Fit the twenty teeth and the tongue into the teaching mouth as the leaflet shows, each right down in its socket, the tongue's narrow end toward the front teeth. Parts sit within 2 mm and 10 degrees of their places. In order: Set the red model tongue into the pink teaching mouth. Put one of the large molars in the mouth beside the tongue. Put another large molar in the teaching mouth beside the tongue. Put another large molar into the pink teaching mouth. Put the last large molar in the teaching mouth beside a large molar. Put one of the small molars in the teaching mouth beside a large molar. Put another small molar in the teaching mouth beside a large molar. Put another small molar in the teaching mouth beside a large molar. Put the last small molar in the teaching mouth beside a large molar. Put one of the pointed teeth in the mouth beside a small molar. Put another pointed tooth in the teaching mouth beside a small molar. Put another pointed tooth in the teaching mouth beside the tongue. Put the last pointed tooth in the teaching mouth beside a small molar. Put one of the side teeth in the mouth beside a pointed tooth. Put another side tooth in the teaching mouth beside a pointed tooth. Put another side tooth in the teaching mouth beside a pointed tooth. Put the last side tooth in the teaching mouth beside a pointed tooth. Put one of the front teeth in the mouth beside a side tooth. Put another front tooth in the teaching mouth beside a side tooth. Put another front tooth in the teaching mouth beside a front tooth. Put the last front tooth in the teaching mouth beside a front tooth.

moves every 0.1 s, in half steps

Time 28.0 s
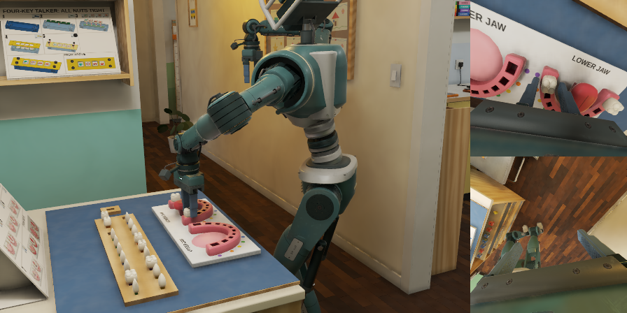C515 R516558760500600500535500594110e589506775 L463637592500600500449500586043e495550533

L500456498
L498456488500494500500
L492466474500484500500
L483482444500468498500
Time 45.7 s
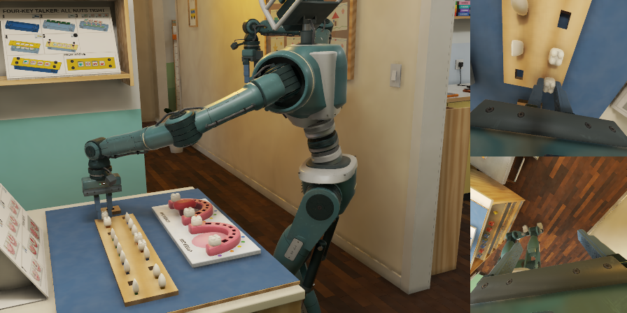C515 R516558760500600500535500594110e589506775 L396643601500600500407500463021e463568575

hold
L500496500500500500494
L500488500
L500468500
L502438500
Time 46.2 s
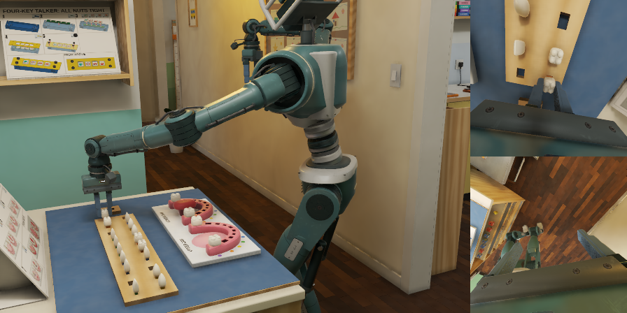C515 R516558760500600500535500594110e589506775 L396640601500600500407500463021e464567573

L512422504500494500500
L528424510500484500500
L556444521500470498500
L588472535500450498500
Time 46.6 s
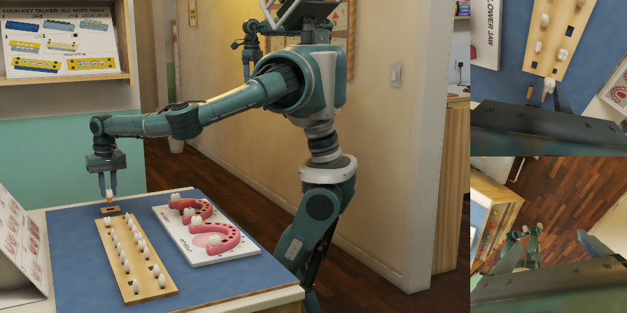C515 R516558760500600500535500594110e589506775 L403624604499600500412499452021e466561564

L615492546500436498500
L627500550500430498500
L631502552502430496500
L631504552502428496500
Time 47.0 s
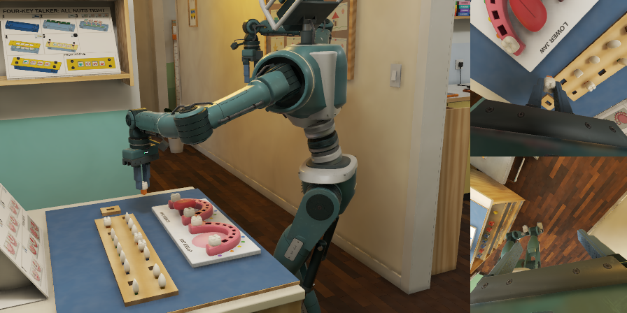C515 R516558760500600500535500594110e589506775 L425623613499600499441499420021e473562555

L625504550500430498500
L617502548500434498500
L593508539500448498500
L558518525500468498500e498512508
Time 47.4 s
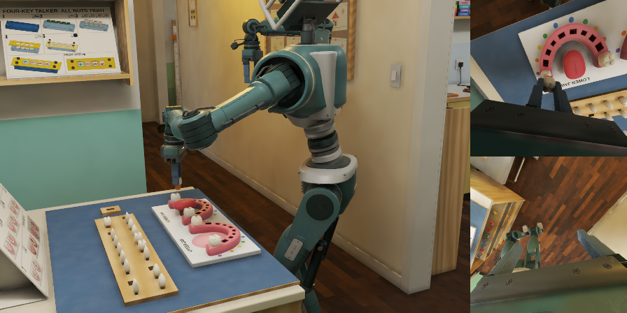C515 R516558760500600500535500594110e589506775 L452624625499600500490500401021e475565554

L528528512500484498500
L510532504
L502528502
L500516502502500500500
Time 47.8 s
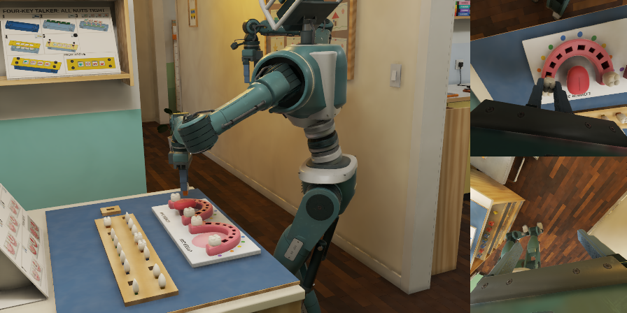C515 R516558760500600500535500594110e589506775 L456630627500600500497500400021e475567555

hold
hold
hold
hold
L498506500
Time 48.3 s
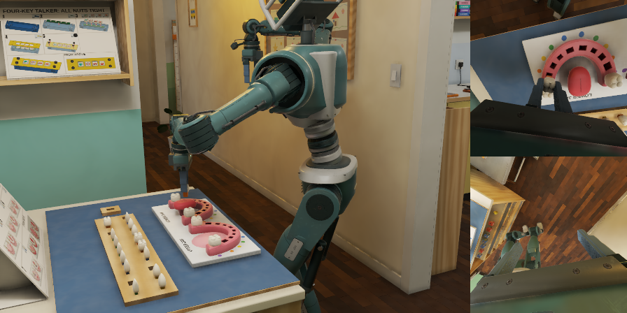C515 R516558760500600500535500594110e589506775 L456630627500600500497500400021e475567555

L498512500
L500516500
L500516500
L500520500
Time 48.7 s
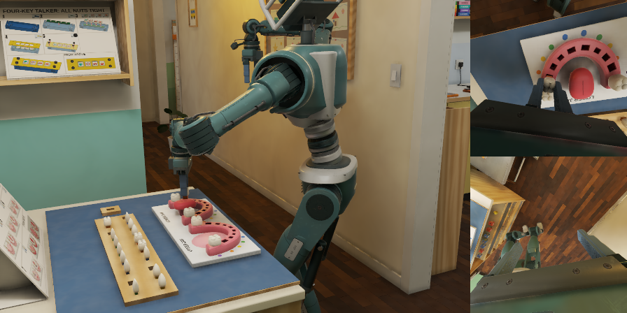C515 R516558760500600500535500594110e589506775 L455634627500600500497500400021e475569555

L500522500
L500520500
L500514500
L500508500
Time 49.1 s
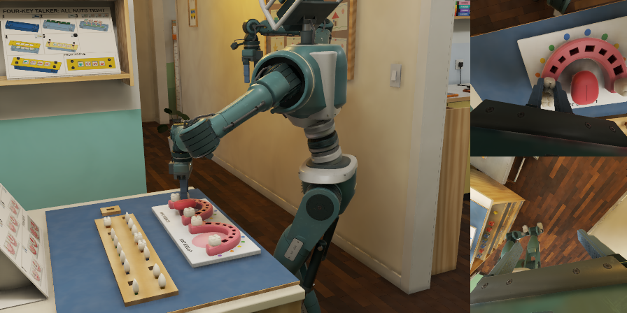C515 R516558760500600500535500594110e589506775 L455638627500600500497500400021e476570555

hold
hold
L500500500500500500516
L500494500
L500476500
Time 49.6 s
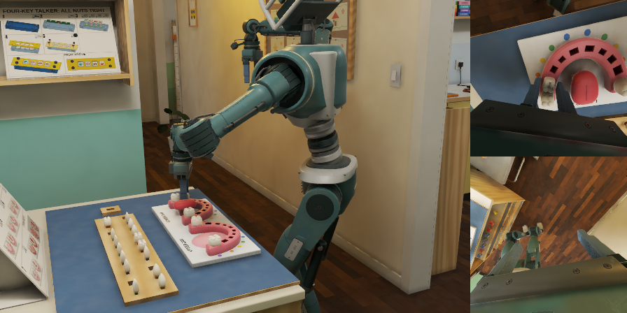C515 R516558760500600500535500594110e589506775 L455637627500600500497500400031e476570555

L498458498
L490456492500506500500
L476466484500514500500
L446482465500532500500
